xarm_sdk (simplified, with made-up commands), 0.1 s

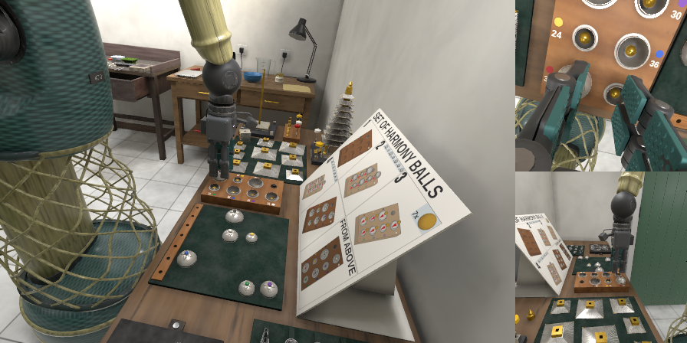R 580 -121 81, 0 0 -100, -6 -100 0, 34. Camera 705 -696 429, -4 86 -52, 99 10 8
arm.set_servo_cartesian([580.4, -120.5, 81.4, 179.9, -0.3, -3.2])
arm.set_gripper_position(259)

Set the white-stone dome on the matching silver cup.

arm.set_servo_cartesian([597.7, -170.7, 80.3, 179.9, -0.2, -3.3])
arm.set_gripper_position(316)
